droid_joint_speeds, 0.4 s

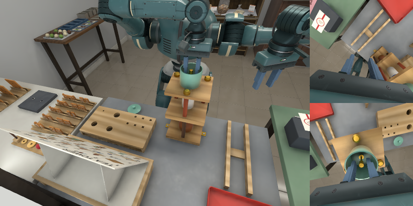R joints 124 1 -92 92 -56 88 90, 328 85 1081, 1 -1 -100, -1 -100 1, 30. L joints 123 79 -94 123 -69 110 77, 318 335 1056, 0 0 -100, 49 -87 0, 41. Torso joints 339. Base. Camera 851 144 1418, -66 -28 -69, -32 94 -7

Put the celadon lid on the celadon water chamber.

[0.06, -0.01, 0.06, -0.10, 0.06, 0.10, -0.04, 0.73, 0.00, 0.00, 0.00, 0.00, 0.00, 0.00, 0.00, 0.62, 0.000, 0.000, 0.000, 0.000]
